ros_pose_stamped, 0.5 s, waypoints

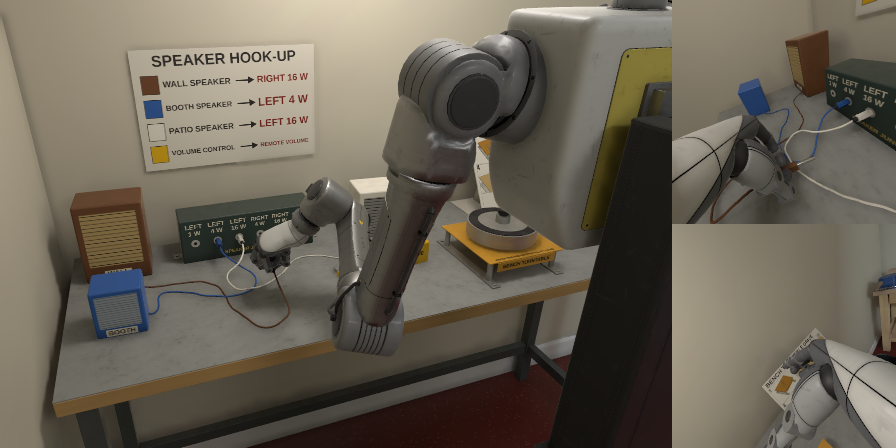R 553 -313 460, 68 54 -50, 56 -82 -12, 104, tips 9 -10 133, 25 112 135, 7 113 135, -11 113 131. L 541 378 64, 31 0 -95, 1 -100 0, 0, tips 18 -42 123, 19 -62 124, 7 -49 67, -11 -47 60. Base. Camera -482 576 675, 85 -29 -43, -32 -95 1
right_pose: {position: {x: 0.5526, y: -0.3131, z: 0.4603}, orientation: {x: -0.836, y: -0.228, z: -0.459, w: 0.196}}
right_gripper: {position: 0.1037}
right_thumb: {thumb_x: 0.0088, thumb_y: -0.0100, thumb_z: 0.1331}
right_index: {index_x: 0.0249, index_y: 0.1123, index_z: 0.1349}
right_middle: {middle_x: 0.0065, middle_y: 0.1127, middle_z: 0.1353}
right_ring: {ring_x: -0.0114, ring_y: 0.1131, ring_z: 0.1313}
left_pose: {position: {x: 0.5414, y: 0.3781, z: 0.0637}, orientation: {x: -0.987, y: -0.005, z: -0.158, w: 0.001}}
left_gripper: {position: 0.0000}
left_thumb: {thumb_x: 0.0181, thumb_y: -0.0417, thumb_z: 0.1231}
left_index: {index_x: 0.0188, index_y: -0.0625, index_z: 0.1239}
left_middle: {middle_x: 0.0071, middle_y: -0.0489, middle_z: 0.0675}
left_ring: {ring_x: -0.0109, ring_y: -0.0471, ring_z: 0.0600}
base: {forward: 0.0000, left: 0.0000, turn_left: 0.000}

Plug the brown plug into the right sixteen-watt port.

right_pose: {position: {x: 0.5522, y: -0.3127, z: 0.4605}, orientation: {x: -0.835, y: -0.228, z: -0.460, w: 0.196}}
left_pose: {position: {x: 0.6109, y: 0.3270, z: 0.0596}, orientation: {x: -0.987, y: 0.009, z: -0.159, w: -0.002}}
left_thumb: {thumb_x: 0.0206, thumb_y: -0.0622, thumb_z: 0.1125}
left_index: {index_x: 0.0228, index_y: -0.0442, index_z: 0.1132}
left_middle: {middle_x: 0.0071, middle_y: -0.0488, middle_z: 0.0669}
left_ring: {ring_x: -0.0109, ring_y: -0.0465, ring_z: 0.0604}
base: {forward: -0.0002, left: -0.0003, turn_left: -0.001}
